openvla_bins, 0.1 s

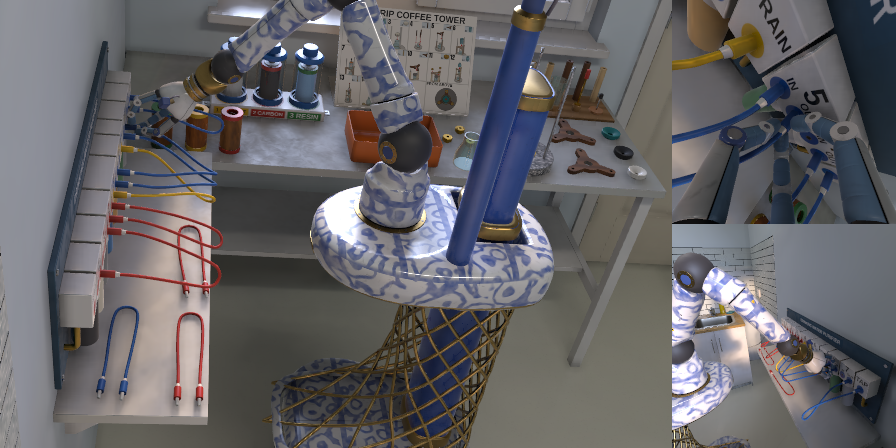R -443 -220 1983, -83 48 27, -36 -84 40, 9, tips 0 -12 147, 18 7 143, -6 0 145. Base. Camera 1253, 14 -79 -59

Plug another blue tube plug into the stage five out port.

132 128 128 128 128 128 11 128 128 128 128 128 128 128 128 128 128 128 128
